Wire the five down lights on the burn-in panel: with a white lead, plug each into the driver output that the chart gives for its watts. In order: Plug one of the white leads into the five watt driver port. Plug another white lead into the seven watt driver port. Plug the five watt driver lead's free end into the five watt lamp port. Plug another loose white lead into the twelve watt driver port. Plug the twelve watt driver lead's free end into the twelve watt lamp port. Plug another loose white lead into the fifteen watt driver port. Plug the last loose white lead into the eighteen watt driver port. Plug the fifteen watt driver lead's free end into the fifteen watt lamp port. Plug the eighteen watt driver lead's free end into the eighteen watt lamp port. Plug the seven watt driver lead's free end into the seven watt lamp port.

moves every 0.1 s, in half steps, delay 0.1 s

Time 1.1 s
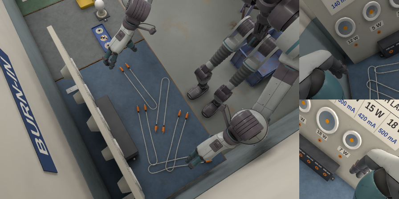C570 R477741392500600500422500438119t521486652i530630654m506630655e498730515 L564748284500600501578499562119t521513652i530370654m506370654e643785326

hold
B500497500
B499490500
B497483500
B497479500
B497481500
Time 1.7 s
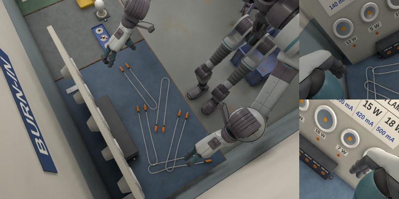C570 R473741398500600500422500438119t521486652i530630654m506630655e495730520 L560748290500600501578499562119t521513652i530370654m506370654e640785331

B498489500
hold
hold
hold
hold
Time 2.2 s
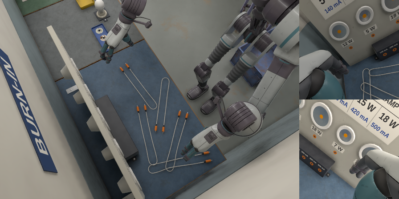C570 R473741399500600500422500438119t521486652i530630654m506630655e493730523 L560749291500600501578499562119t521513652i530370654m506370654e639785333

hold
hold
hold
hold
L467468481487502519500
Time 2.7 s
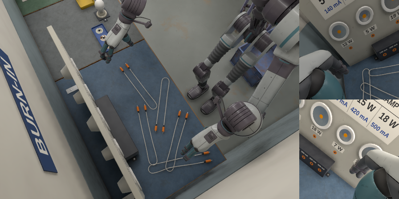C570 R472741399500600500422500438119t521486652i530630654m506630655e493730523 L560748292500600501578499562119t521513652i530370654m506370654e638785334

L434432464475504538500
L423402458470504548500
L429388461470504548500
L443378468472504543500
L456376474473502539500
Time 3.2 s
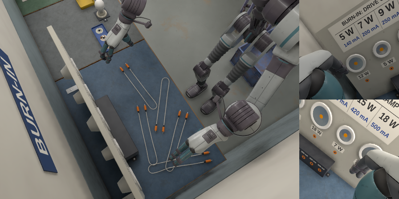C570 R472741400500600500422500438119t521486652i530630654m506630655e493730523 L540720280462590477572544554119t521514652i530370654m506370654e630782332

L469374482476502534500e453472483
L478374490480502528500e449466478
L488376495483500523500
L495378497485500519500
L502376499486500517500
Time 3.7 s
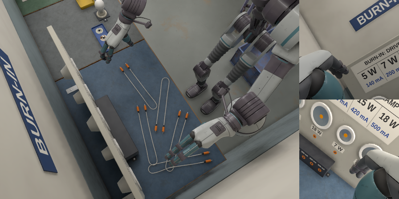C570 R472741400500600500422500438119t521486652i530630654m506630655e493730523 L535687277444575464560567544119t521514652i530370654m506370654e618772324

L504372502487500519500
L508368506486500520500e450436464
L512366511485500519500e451432466
L516366515485500519500
L521368518485500519500
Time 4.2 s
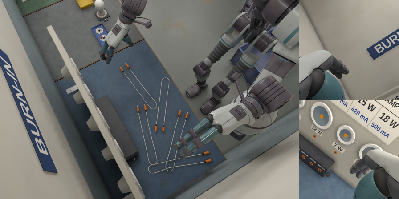C570 R472741400500600500422500438119t521486652i530630654m506630655e493730523 L537655279434561456549579536119t521514652i530370654m506370654e606754314

L526372520485500519500
L530374522486500517500
L532382525487500519500e465426475
L534390526486500517500e467430481
L533398529488500516500
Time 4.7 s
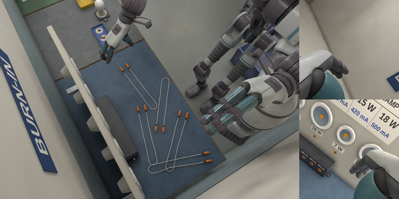C570 R472741400500600500422500438119t521486652i530630654m506630655e493731523 L545619285425542449535591524119t521514652i530370654m506370654e597734306

L535404528489500515500
L534418526491500514500
L531428523489500512500
L526440520492500509500
L520454517494500508500
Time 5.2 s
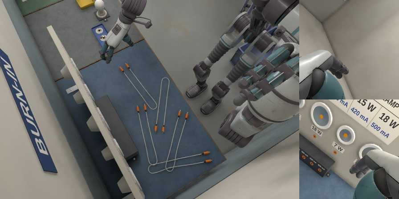C570 R472741400500600500422500438119t521486652i530630654m506630655e493731523 L552600291422531446526595517119t521514652i530370654m506370654e593719301

L515468511495500507500
L509480508
L505490503
hold
hold
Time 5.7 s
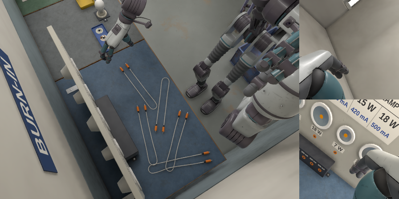C570 R472741400500600500422500438119t521486652i530630654m506630655e493731523 L555595293421527445523596515119t521514652i530370654m506370654e593715301

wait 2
Ri499500500m500492500
Ri496500500m500468494
Ri493500499m501438471
Ri493500499m502437445
hold
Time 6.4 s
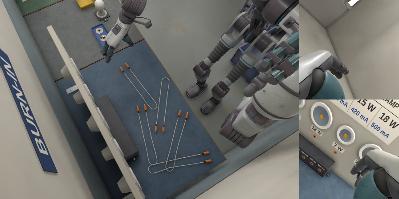C570 R472741400500600500422500438092t521486652i523629653m507567625e493731523 L555595293421527445523596515119t521514652i530370654m506370654e593715301

hold
Rm501497491
Rm501499493
hold
Rt500501500i500492502
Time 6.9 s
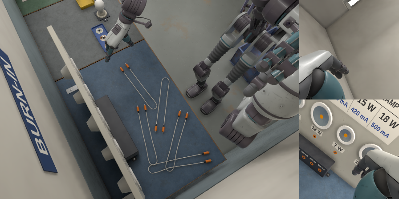C570 R472741400500600500422500438085t521486652i522629653m509554593e493731523 L555595293421527445523596515119t521514652i530370654m506370654e593715301

R507500499t500505501i500488502
R517500498t500508501i500487501
R530500498t500509501i500489500
R540500497t500510500i500490500
R547500496t500510500i500490499
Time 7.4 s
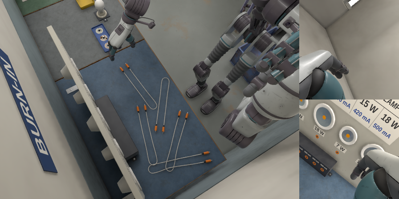C570 R479741399500600500422500438063t522499653i522609654m509554593e493731522 L555595293421527445523596515119t521514652i530370654m506370654e593715301

R547500496t500511500i500489494
R544500496t500511500i501489488
R537500497t500510497i502490484
R529500496t501510491i503491487
R517500498t502511483i502491493
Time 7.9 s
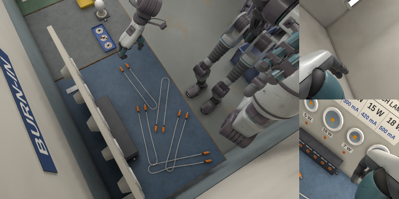C570 R489741398500600500422500438036t523516648i525591636m509554593e493733519 L555595293421527445523596515119t521514652i530370654m506370654e593715301

R510500499t502509483i502491497
Rt501509489i501490500
Rt500509496i500495500
Rt500510499i500495500
Ri500496500
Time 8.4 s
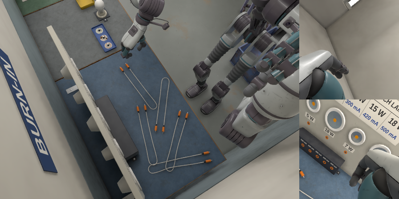C570 R490741398500600500422500438015t524532634i526580635m509554593e493733519 L555595293421527445523596515119t521514652i530370654m506370654e593715301

Rt500506500
R503502497499500498500t500502500i500499500
R508508491498500494500t500502498i501494497m500500498
R515512484495498491500t500498500i500500499m499500500e502506496
R523516475492498488500t500501500i500501500e502504496
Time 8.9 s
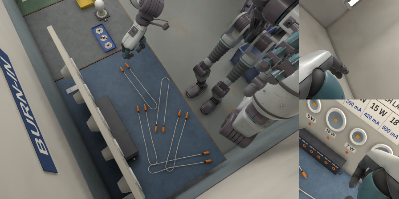C570 R492742396504600498422502437009t524536632i527575634m509554592e493734518 L555595293421527445523596515119t521514652i530370654m506370654e593715301

R532520470490498482500t500502500i500500501m500500501e502504493
R539526463487498476500t501509497i501492497m501500497e502508493
R548530458486500472500t500502500i500501501m501500500e502512490
R556528451485500468500t500501501m500500501e502512487
R563530448483502462500e502512487
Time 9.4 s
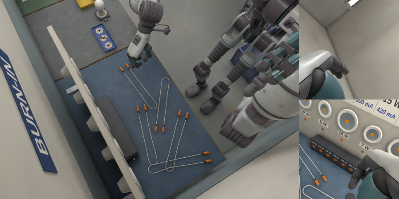C570 R504749386525596488424512436005t524540632i527576635m509554592e493736515 L555595293421527445523596515119t521514652i530370654m506370654e593715301

R572530445483504456500e504514489
R580528446483504451500e505516488 L500500500
R585520442484506445500e504516486
R590520442484510439500e505520485
R590514442486514432500e505520485
